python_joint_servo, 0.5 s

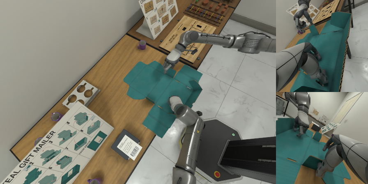R joints 40 32 -33 78 96 -63 -57, 668 -105 795, -1 36 -93, 17 92 36, 30, tips 14 18 122, 16 83 124, 7 47 80, -11 44 71. L joints 40 45 -78 116 22 -51 46, 512 69 735, -1 1 -100, -70 72 2, 24, tips 15 -22 121, 17 -78 121, 7 -47 79, -11 -44 70. Torso joints 719. Base. Camera 528 393 1548, 27 -31 -91, -81 -58 -4
right.servo_j([0.690, 0.566, -0.570, 1.367, 1.678, -1.100, -1.000])
right.gripper.move(0.030)
right.move_thumb(0.014, 0.018, 0.122)
right.move_index(0.016, 0.083, 0.124)
right.move_middle(0.007, 0.047, 0.080)
right.move_ring(-0.011, 0.044, 0.071)
left.servo_j([0.691, 0.788, -1.362, 2.019, 0.379, -0.884, 0.803])
left.gripper.move(0.024)
left.move_thumb(0.015, -0.022, 0.121)
left.move_index(0.017, -0.078, 0.121)
left.move_middle(0.007, -0.047, 0.079)
left.move_ring(-0.011, -0.044, 0.070)
torso.move(0.719)
base.move(0.000, 0.000, 0.000)

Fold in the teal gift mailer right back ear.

right.servo_j([0.748, 0.506, -0.687, 1.402, 1.519, -1.076, -0.906])
right.gripper.move(0.029)
right.move_thumb(0.014, 0.020, 0.122)
left.servo_j([0.689, 0.784, -1.370, 2.008, 0.383, -0.884, 0.799])
left.gripper.move(0.029)
left.move_thumb(0.014, -0.020, 0.122)
left.move_index(0.016, -0.082, 0.124)
